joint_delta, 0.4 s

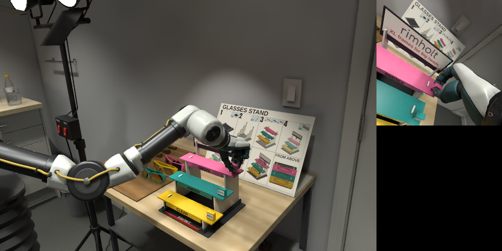R joints 54 42 62 43 -70 -18, 626 -567 179, 21 -1 -98, 98 -2 21, 8, tips 16 36 124, 24 58 125, 6 58 125, -10 43 56, -22 42 51. Torso joints 314. Base. Camera -41 -1017 582, 69 66 -31, 68 -73 -5

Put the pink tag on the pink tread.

R503500499499499500492t502514496i498493497m499495498r500500500l501499501 B500500500
